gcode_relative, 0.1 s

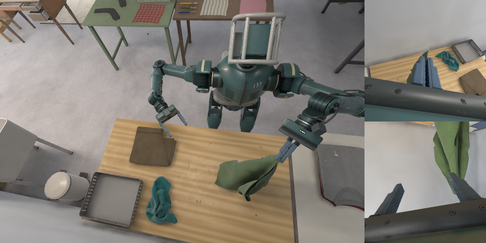R 363 -314 1173, 69 69 -21, -71 71 -2, 90. L 523 95 1403, 73 -44 -52, -52 -85 0, 3. Base. Camera 715 -135 2035, -41 -17 -90, -15 98 -11

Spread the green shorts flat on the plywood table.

T2 G91 G1 X-1.0 Y0.1 Z14.3 A-0.7 B-0.7 C0.1 S0.0
